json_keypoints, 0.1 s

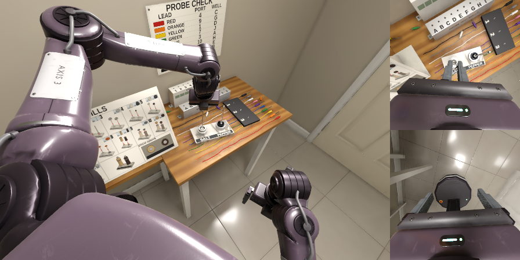R 371 -57 90, 0 0 -100, 0 -100 0, 110. L 593 311 198, 39 23 -89, 51 -86 0, 11. Base. Head 33 49. Camera 120 44 678, 54 36 -76, 55 -84 0
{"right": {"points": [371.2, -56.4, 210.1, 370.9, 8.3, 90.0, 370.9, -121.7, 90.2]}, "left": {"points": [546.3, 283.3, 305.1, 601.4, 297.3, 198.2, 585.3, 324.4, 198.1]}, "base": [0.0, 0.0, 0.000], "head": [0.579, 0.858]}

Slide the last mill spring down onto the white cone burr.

{"right": {"points": [371.3, -56.5, 210.0, 371.0, 8.3, 89.9, 371.0, -121.7, 90.1]}, "left": {"points": [550.1, 286.2, 301.9, 604.4, 301.4, 195.0, 589.8, 326.0, 194.9]}, "base": [0.0, -0.1, 0.000]}
